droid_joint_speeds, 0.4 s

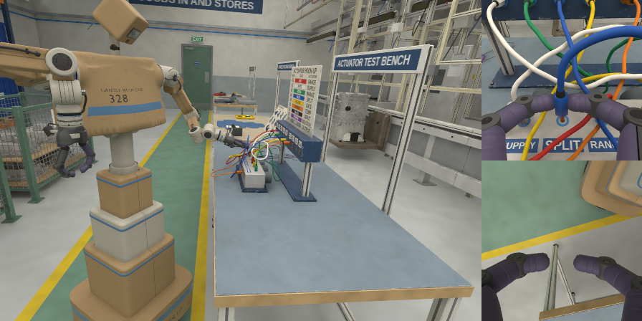R joints 113 61 -110 127 -84 9 48, 298 -362 240, -1 0 -100, -29 96 0, 22, tips 0 -20 130, 0 19 131. L joints -6 44 -40 111 72 -43 114, 401 501 163, 76 56 -33, 60 -80 2, 7, tips 0 12 129, 0 -12 131. Torso joints 597. Base. Camera 1059 -750 550, -47 83 -32, 86 51 5

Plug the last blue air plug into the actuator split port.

[0.00, 0.00, 0.00, 0.00, 0.00, 0.00, 0.00, 0.82, 0.000, 0.000, 0.000, 0.000, 0.000, 0.000, 0.06, -0.12, 0.05, -0.47, -0.33, 0.23, 0.41, 1.00, 0.000, -0.007, -0.004, 0.000, 0.013, -0.009, 0.000, 0.000, 0.000, 0.000]
